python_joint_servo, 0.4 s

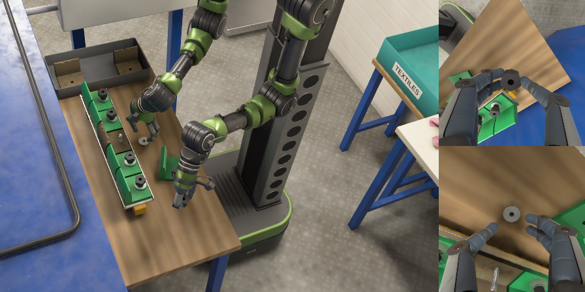R joints -40 9 75 -39 -88 -84, 456 7 900, -1 2 -100, -59 81 2, 46, tips 0 -32 145, 12 31 147, -12 31 147. L joints 18 -5 111 -16 -70 -156, 461 379 1018, 0 0 -100, 74 67 0, 25, tips 0 21 145, 12 -20 146, -12 -21 146. Torso joints 816. Base. Camera 872 1172 2438, -33 -52 -79, -91 41 11
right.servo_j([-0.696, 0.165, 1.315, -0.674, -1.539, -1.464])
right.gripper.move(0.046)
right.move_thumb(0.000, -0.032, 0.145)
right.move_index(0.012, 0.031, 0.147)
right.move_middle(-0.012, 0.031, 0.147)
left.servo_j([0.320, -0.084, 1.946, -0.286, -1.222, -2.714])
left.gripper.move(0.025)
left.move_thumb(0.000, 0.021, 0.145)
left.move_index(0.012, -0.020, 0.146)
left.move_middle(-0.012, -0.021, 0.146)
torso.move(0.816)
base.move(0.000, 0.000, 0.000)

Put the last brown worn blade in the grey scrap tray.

right.servo_j([-0.593, 0.217, 1.524, -0.527, -1.405, -2.129])
left.servo_j([0.320, -0.083, 1.944, -0.286, -1.222, -2.714])
left.gripper.move(0.010)
left.move_thumb(0.000, 0.000, 0.136)
left.move_index(0.012, 0.000, 0.139)
left.move_middle(-0.012, -0.004, 0.139)
